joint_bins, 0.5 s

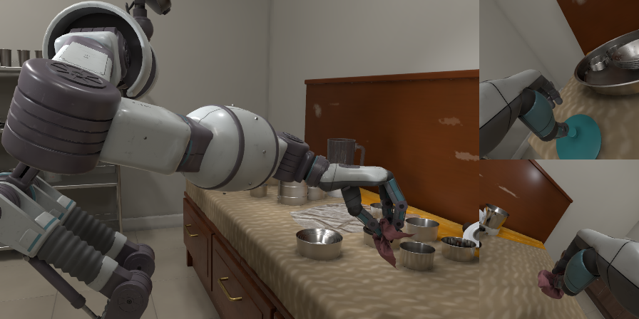R joints 40 78 -26 126 -3 -60 89, 689 -473 756, 47 -18 -86, 81 -31 51, 0, tips 19 39 152, 29 57 153, 6 58 153. L joints 6 43 47 98 21 -53 37, 453 908 674, 18 26 -95, -54 -78 -31, 46, tips 21 -25 153, 30 -91 154, 6 -91 154. Torso joints 288. Base. Camera 278 -1213 1012, 14 98 -16, 99 -14 1

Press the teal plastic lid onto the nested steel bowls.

128 128 128 128 128 128 128 0 128 128 128 128 128 128 128 128 128 135 152 111 91 177 103 111 99 128 128 128 128 128 128 128 128 128 128 128 128 128
